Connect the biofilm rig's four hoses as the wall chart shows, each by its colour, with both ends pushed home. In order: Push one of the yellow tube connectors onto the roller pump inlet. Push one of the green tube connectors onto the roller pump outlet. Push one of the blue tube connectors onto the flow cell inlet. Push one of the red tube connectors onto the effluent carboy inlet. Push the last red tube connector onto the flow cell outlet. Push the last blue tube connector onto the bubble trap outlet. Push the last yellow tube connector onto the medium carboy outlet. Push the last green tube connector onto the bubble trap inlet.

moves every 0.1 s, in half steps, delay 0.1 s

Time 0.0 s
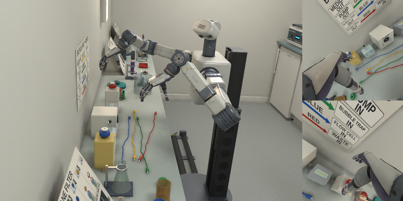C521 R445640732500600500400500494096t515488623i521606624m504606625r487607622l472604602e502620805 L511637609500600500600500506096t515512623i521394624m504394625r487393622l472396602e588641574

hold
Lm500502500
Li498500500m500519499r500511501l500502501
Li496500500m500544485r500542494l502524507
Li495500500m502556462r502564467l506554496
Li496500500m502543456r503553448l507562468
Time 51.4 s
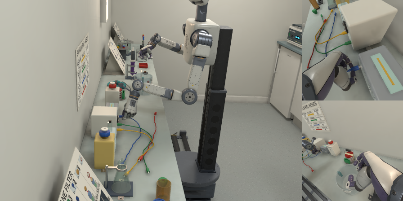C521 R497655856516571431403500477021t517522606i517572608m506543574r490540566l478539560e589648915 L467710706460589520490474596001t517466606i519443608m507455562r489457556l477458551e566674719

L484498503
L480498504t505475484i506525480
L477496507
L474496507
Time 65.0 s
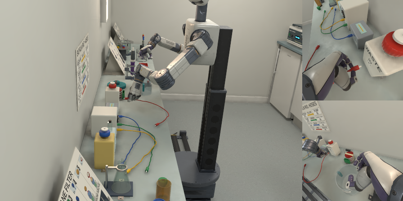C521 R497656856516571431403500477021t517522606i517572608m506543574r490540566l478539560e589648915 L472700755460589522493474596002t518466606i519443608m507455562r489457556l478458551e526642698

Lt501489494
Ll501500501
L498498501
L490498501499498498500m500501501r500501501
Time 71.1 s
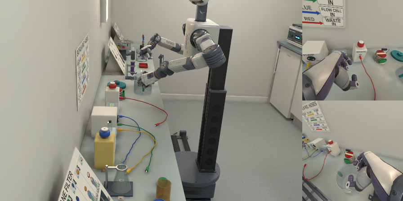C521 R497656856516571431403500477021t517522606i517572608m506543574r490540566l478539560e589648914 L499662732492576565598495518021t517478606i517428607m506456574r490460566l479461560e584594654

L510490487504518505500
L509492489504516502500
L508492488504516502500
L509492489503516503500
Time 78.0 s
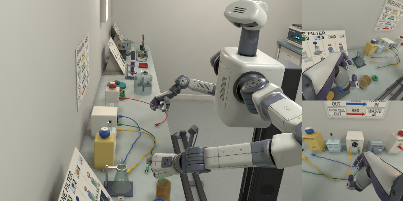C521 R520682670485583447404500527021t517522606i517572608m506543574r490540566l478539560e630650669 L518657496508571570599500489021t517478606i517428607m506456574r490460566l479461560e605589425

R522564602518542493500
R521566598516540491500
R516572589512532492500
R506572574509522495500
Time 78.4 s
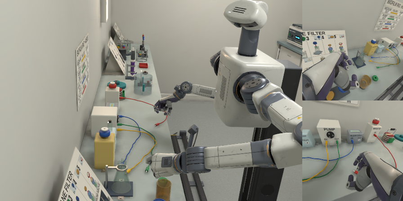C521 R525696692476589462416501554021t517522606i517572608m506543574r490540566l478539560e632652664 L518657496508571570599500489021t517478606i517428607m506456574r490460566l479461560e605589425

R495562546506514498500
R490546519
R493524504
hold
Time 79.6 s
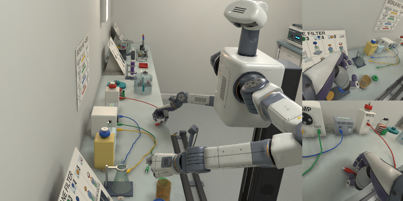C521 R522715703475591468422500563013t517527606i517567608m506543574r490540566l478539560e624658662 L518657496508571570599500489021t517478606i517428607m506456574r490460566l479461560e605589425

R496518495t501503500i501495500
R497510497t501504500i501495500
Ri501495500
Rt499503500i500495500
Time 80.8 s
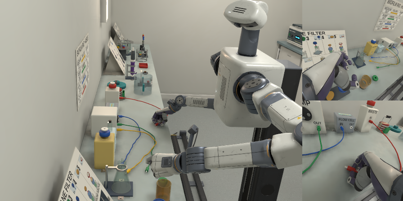C521 R520719702474591468422500563001t518534605i519557606m506543570r490540563l479539557e622660662 L518657496508571570599500489021t517478606i517428607m506456574r490460566l479461560e605589425

R502502499m500500497r500500497l500500498
R501492502
R498474504499504498500i506475482m500500497r500501497l500501498
R482450513497516497500t503523484i505476483m500500497l500501498
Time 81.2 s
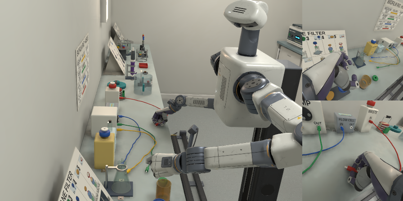C521 R521718701475591468422500563001t518535606i518557607m506543567r490540559l479539554e622660662 L518657496508571570599500489021t517478606i517428607m506456574r490460566l479461560e605589425

R460436521493530492500t503520487i505480486r500501497l500501498
R434444533491542489500t502516491i504483490m500500497r500501497l500501498
R416460543490550488500t501512493i503486492m500501498l500501498
R407480548488554489500t502515491i504483490r499502499
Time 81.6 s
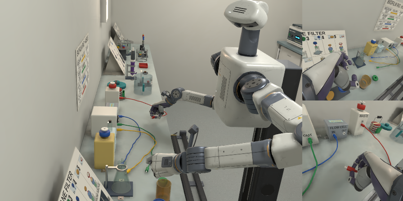C521 R513707706473591470436506576001t518535606i518557608m506543564r490541556l478541551e614662662 L519657496508571570599500489021t517478606i517428607m506456574r490460566l479461560e605589425

R404492551488554489500t502518489i504481487m500502499l500501500
R404506548487552490500t502521487i505479485m500501500
R405514542486552493500t503523484i506477482r500501500
R407522533488546495500t503525482i506475480
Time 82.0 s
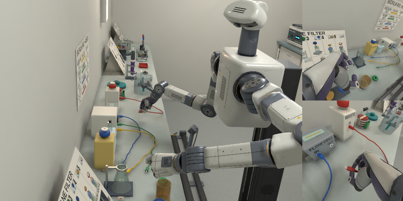C521 R493705716468591472470518594002t518534606i519557608m506545562r490542555l478542551e587666664 L518657496508571570599500489021t517478606i517428607m506456574r490460566l479461560e605589425

R413526522490536495500
R435524511495522497500
R460518503
R482508500
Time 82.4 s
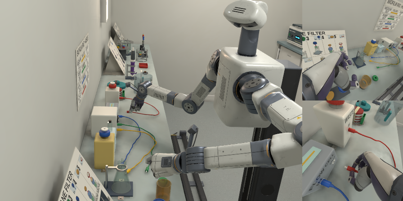C521 R475710722464590474496527596002t518535606i518557608m506545562r490543555l478542551e564662664 L518657496508571570599500489021t517478606i517428607m506456574r490460566l479461560e605589425

R493502498t502521486i505478484
Rt502517489i504481487m500501499r500501499l500501499
Rt501513492i503485490m500501498
Rt501511494i503487492m500500499l500500499
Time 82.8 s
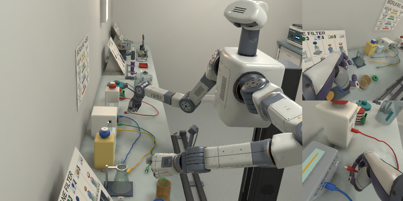C521 R473711721464590474496526596002t518535606i519557608m506545562r490543555l478542551e561661663 L518657496508571570599500489021t517478606i517428607m506456574r490460566l479461560e605589425

Rl501499500
R496500501
R484498500
R474498501501502502500m500500501r500500501l500500501
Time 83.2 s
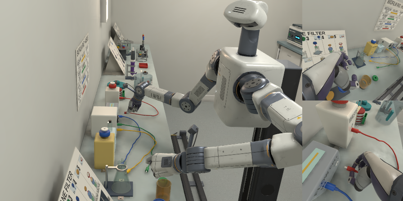C521 R473711721464590474496526596002t518534606i518557608m506545561r490544555l478542550e561661663 L518657496508571570599500489021t517478606i517428607m506456574r490460566l479461560e605589425

R470498499
R477500498
R489498499
hold
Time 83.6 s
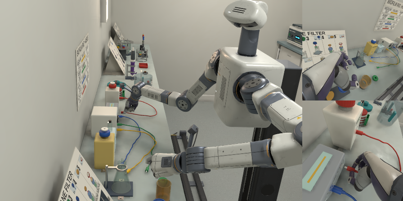C521 R467711721463590475497526597002t518534606i518557608m506545562r490544556l478542551e556659663 L518657496508571570599500489021t517478606i517428607m506456574r490460566l479461560e605589425

hold
R498498501
R496498501
R494498500
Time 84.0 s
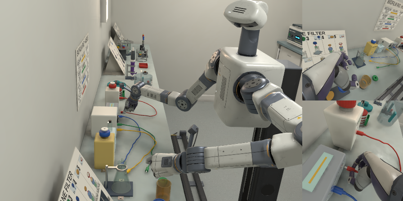C521 R467710721463590475497526597002t518534606i518557608m506545562r490544556l478542551e556659663 L518657496508571570599500489021t517478606i517428607m506456574r490460566l479461560e605589425

R494500500
R492500499
R490500501
R492500499
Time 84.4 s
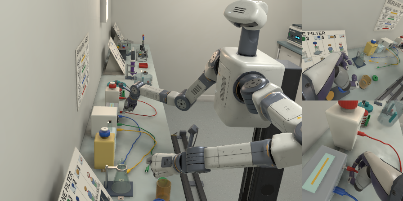C521 R466710721463590475497526597002t518534606i518557608m506545562r490544556l478542551e554658663 L518657496508571570599500489021t517478606i517428607m506456574r490460566l479461560e605589425

Rt502514492i504484490m500500501l501500500
Rt503517490i504482488
Rt503520488i505480486
Rt504523484i506477482
R492500497t504525482i506475480
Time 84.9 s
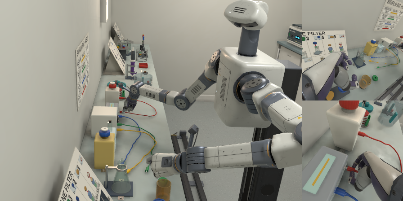C521 R465710722463590475497526597002t517534606i518557608m506545563r490544556l478542551e554658663 L518657496508571570599500489021t517478606i517428607m506456574r490460566l479461560e605589425

R485498495
R481498493
R478496493
R474496491
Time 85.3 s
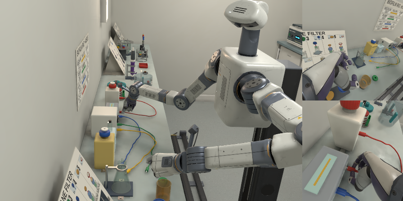C521 R465710721463590475497526597002t517535606i518558608m506545563r490544556l478542551e553658663 L519657496508571570599500489021t517478606i517428607m506456574r490460566l479461560e605589425

R472496489
R472498489
hold
hold
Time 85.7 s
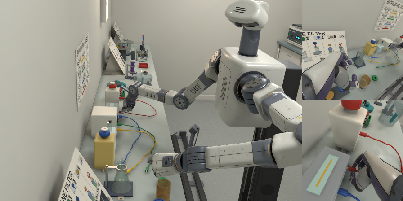C521 R464710721464590475498526597001t515536605i518558608m506545563r490544556l478542551e551657663 L519656496508571570599500489021t517478606i517428607m506456574r490460566l479461560e605589425

hold
R474494488
R471494485
R469494485
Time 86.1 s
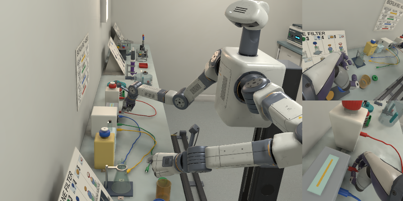C521 R463710721464590476498526597001t514536605i518559608m506545563r490544556l478542551e551657663 L519656496508571570599500489021t517478606i517428607m506456574r490460566l479461560e605589425

R473496487
R473494487
hold
hold
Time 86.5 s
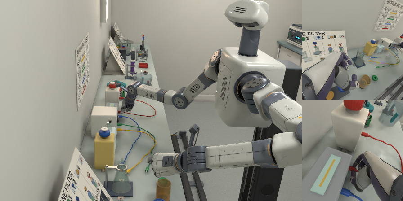C521 R462710721464590475498526597001t514537604i518559608m506545563r490544556l478542551e550656663 L519656496508571570599500489021t517478606i517428607m506456574r490460566l479461560e605589425

R490496495498498501500
R504498499500500500500
R506500500
hold
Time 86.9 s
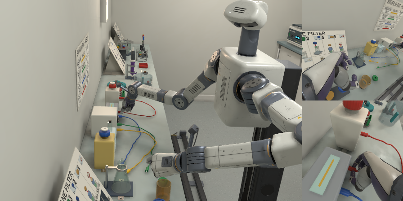C521 R463710721463590475499526597001t516536605i518559608m506545563r490544556l478542551e551657663 L518657496508571570599500489021t517478606i517428607m506456574r490460566l479461560e605589425

hold
hold
Rt503518488i504479486
R499496498t501507496i501492496
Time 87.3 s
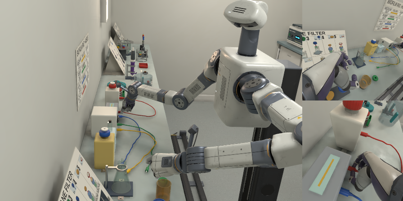C521 R463710721464590475498526597001t517536605i518559608m506545563r490544556l478542551e551657663 L518657496508571570599500489021t517478606i517428607m506456574r490460566l479461560e605589425

R506484500t500499500i500501500
R513470494t500497500i499503500
R524452466501498502500t500495500i500504499
R529446433501494502500t500487501i499511498m500499505r500498503l500498503
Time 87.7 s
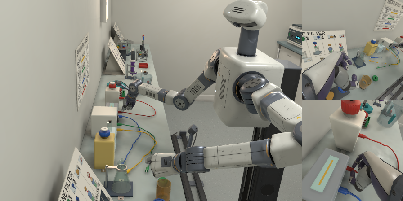C521 R465706720463590476498526597004t516534605i518562609m506545563r490544556l478542551e553658663 L518657496508571570599500489021t517478606i517428607m506456574r490460566l479461560e605589425

R527460403504488502500t500489502m500498507r500499503l500499503
R520478385506484500500t500492502i499507500m500498507r500499505l501498506
R515492376506482500500t500497500m500500506r500499503l500499504e549538453
R511494375507482502500m500500505r500497504l500500503e547532454
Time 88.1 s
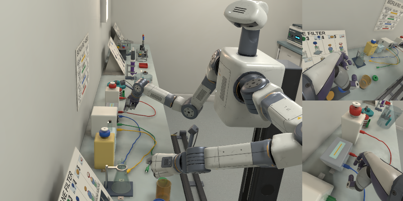C521 R470699699465590476490522597020t516523607i517572607m506543570r490542560l478540555e563667655 L518657496508571570599500489021t517478606i517428607m506456574r490460566l479461560e605589425

R512496373507480502500r500498504l500500502
R514498375507480502500r500499505
R514500375505480503500r500500502
R512498376505482503500r500500502l500500501e537514473
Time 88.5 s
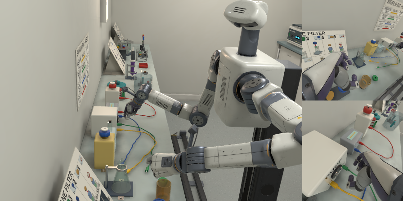C521 R473698673466591476476516596021t516522606i517572608m506543574r490540565l478540558e573673645 L518657496508571570599500489021t517478606i517428607m506456574r490460566l479461560e605589425

R512500376505482503500e536508490
R513500378505480503500e531502502
R512502376505480503500l501499501e524502498
R512502376505480503500e516504488
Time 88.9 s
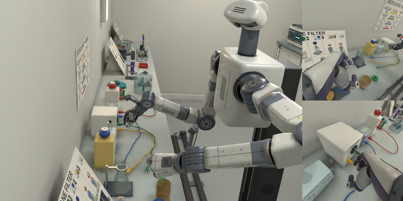C521 R475698647467591476463511592021t516522606i517572608m506543574r490540566l478540559e580675641 L518657496508571570599500489021t517478606i517428607m506456574r490460566l479461560e605589425

R512504376505480503500e509502495
R512506376504480505500e502502496
R513508378505482506500e492500499
R513508378505482506500e487502488
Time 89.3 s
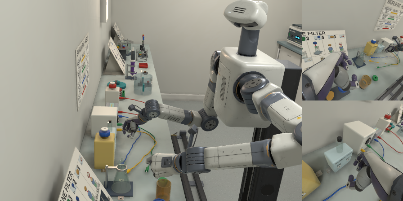C521 R478699621468591475450506587021t516522606i517572608m506543574r490540566l479539559e582675640 L518657496508571570599500489021t517478606i517428607m506456574r490460566l479461560e605589425

R512510379504482505500e477500488
R509514376503482503500e465498487
R506524384503488503500e451494492
R501532399501494502500e443490491
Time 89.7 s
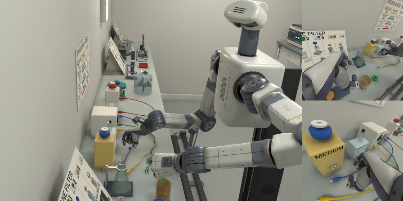C521 R480701595468591475440501580021t516522606i517572608m506543574r490540566l479539559e577675637 L518657496508571570599500489021t517478606i517428607m506456574r490460566l479461560e605589425

R494534434e448490497
R491532468e469494498
R494520490
hold
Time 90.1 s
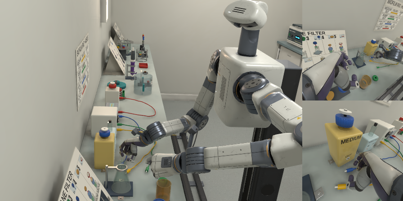C521 R479708583467591475439500579021t516522606i517572608m506543574r490540566l479539559e568674636 L518657496508571570599500489021t517478606i517428607m506456574r490460566l479461560e605589425

hold
hold
R494506502
R488514505
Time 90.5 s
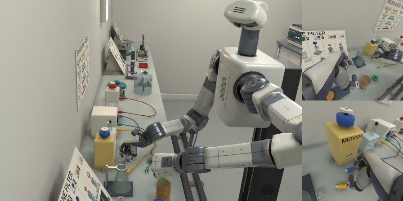C521 R479708583468591475439500579021t516522606i517572608m506543574r490540566l479539559e567674635 L518657496508571570599500489021t517478606i517428607m506456574r490460566l479461560e605589425

R483528504
R483536502
R486536499
R490528498
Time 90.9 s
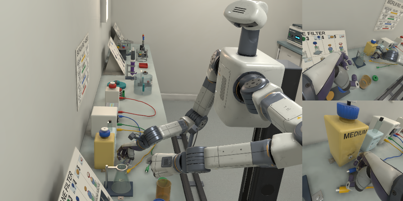C521 R476714583468591475439500579021t516522606i517572608m506543574r490540566l479539559e566674635 L518657496508571570599500489021t517478606i517428607m506456574r490460566l479461560e605589425

R495518497
R500512497
R503506497
R510504497
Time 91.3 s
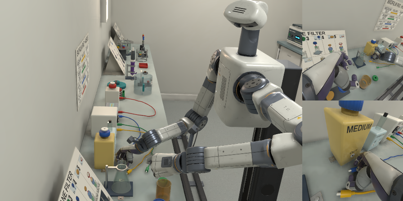C521 R475717583468591475439500579021t516522606i517572608m506543574r490540566l479539559e566674633 L518657496508571570599500489021t517478606i517428607m506456574r490460566l479461560e605589425

R519502494
R528502492m500500501
R532500491e515502505
R535500491
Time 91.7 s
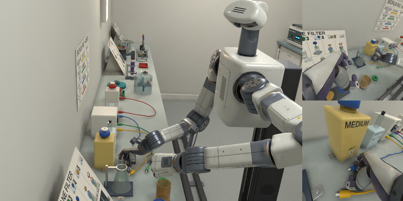C521 R479718582468591475439500579021t516522606i517572608m506543574r490540566l479539559e569674633 L518657496508571570599500489021t517478606i517428607m506456574r490460566l479461560e605589425

R533500493
R530502492
R523500493
R513498497
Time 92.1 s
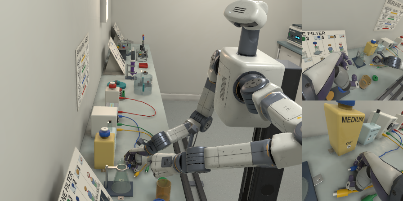C521 R486718580468591475439500579021t516522606i517572608m506543575r490540566l479539559e573675634 L518657496508571570599500489021t517478606i517428607m506456574r490460566l479461560e605589425

R502494499
R491486502500498500500
R490474503500488500500
R491468505500478500500
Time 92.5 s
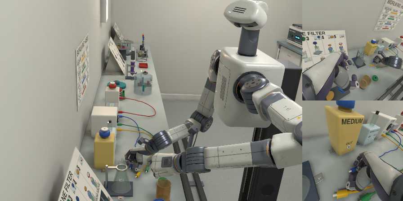C521 R486716580468591474438500578021t516522606i517572608m506543575r490540566l479539559e573675634 L518657496508571570599500489021t517478606i517428607m506456574r490460566l479461560e605589425

R497472508500464500500
R499480511500452500500e487478580
R502488517500446500500e485468592
R501492520500446500500e483462591
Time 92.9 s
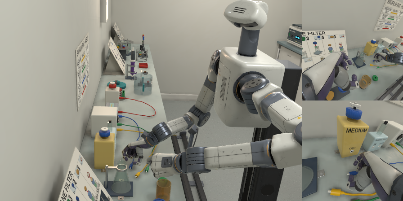C521 R486711581476591467418500558021t516522606i517572608m506543575r490540566l479539559e571672645 L518657496508571570599500489021t517478606i517428607m506456574r490460566l479461560e605589425

R504496520500446500500e483456588
R504496520500448500500
R503498519500450500500
R502500517499454498500
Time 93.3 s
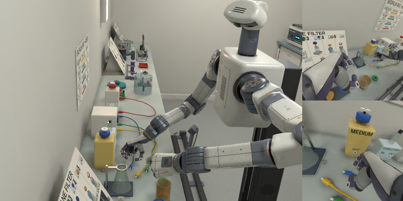C521 R487710585490592461403500523021t516522606i517572608m506543575r490540566l479539559e568664663 L518657496508571570599500489021t517478606i517428607m506456574r490460566l479461560e605589425

R502500514499466498500
R501500510498478501500
hold
hold
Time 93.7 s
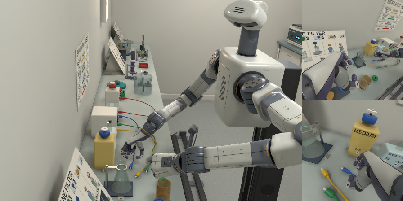C521 R488710588499591459400499501021t516522606i517572608m506543575r490540566l479539559e564656673 L518657496508571570599500489021t517478606i517428607m506456574r490460566l479461560e605589425

hold
R500500500
Rt501505500i501495500
R499506496502504499500
R498514491502508499500i501495500
R498528486499516498500i500495500
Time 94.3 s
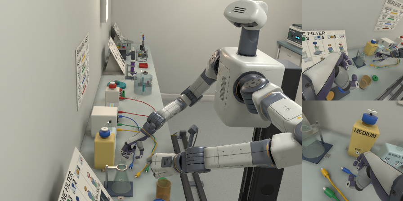C521 R488710588499591459400500502016t517525606i517568608m506543575r490540566l479539559e564656672 L518657496508571570599500489021t517478606i517428607m506456574r490460566l479461560e605589425

R498536486500518500500i500495500
R498536489500512500500t500501500i500495500
R498528491t500503500i501495500e501512483
R499518496500502500500t500504500i501495500e496504493
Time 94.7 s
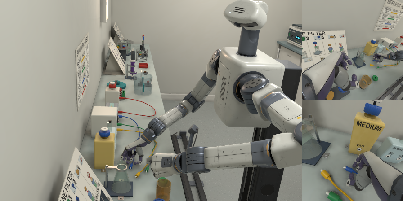C521 R487717585496591460401500512011t517527606i518563608m506543575r490540566l479539559e566662666 L518657496508571570599500489021t517478606i517428607m506456574r490460566l479461560e605589425

R500510497t500504500i500495500
Rt500504500i500495500
Rt500501500i499500500
Rt501509496i502491495m500500498r500501498l500500499
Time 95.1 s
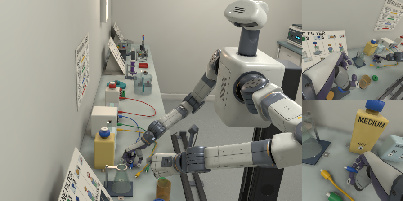C521 R487718584495591459401500513004t518531606i518558608m506543575r490540566l479539559e566662665 L519657496508571570599500489021t517478606i517428607m506456574r490460566l479461560e605589425

Rt502519490i504482488m500500497r500500497l500500497
Rt503526484i506476482m500500497
Rt503524485m500500497r500500497
Rt503526484i505476482m500500497r500500497l501501497
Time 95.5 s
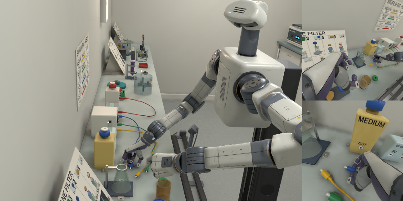C521 R487719584495591459401500513001t518534605i519557607m506543572r490540563l479539557e566662665 L518657496508571570599500489021t517478606i517428607m506456574r490460566l479461560e605589425

Rt503525484m500500497r500500497
R500502500m500500497r500500497
R501490502m500500497r500500497l500500498
R502474506502504499500
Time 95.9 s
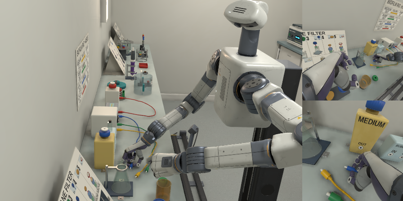C521 R487719584495591460401500513001t518535605i519557607m506544568r491540560l479540554e566662665 L518657496508571570599500489021t517478606i517428607m506456574r490460566l479461560e605589425

R503454521499522496500t503523485i505476483m500500497r500501497l500500498
R506446537499540493500t502519488i504479486m500500497l500501498
R506452553499552490500t502515491i503482489r500501497l500501498
R502464561498556489500i503483489m500501497r499501498e520508496
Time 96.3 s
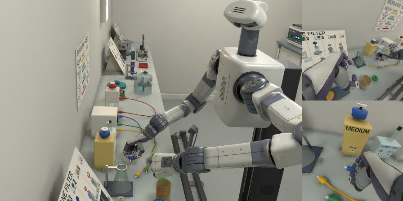C521 R488709590490591461405504532001t518535606i519557608m506544564r491541557l479540552e568662666 L518657496508571570599500489021t517478606i517428607m506456574r490460566l479461560e605589425

R499476567497558490500t502517489i504480487l500501499e519508494
R499486569497558490500t502520487i504478484r499502500e519508492
R500490571495558491500t503522485i505476482m500501500e518510490
R502494572493558492500t504525483i506475480
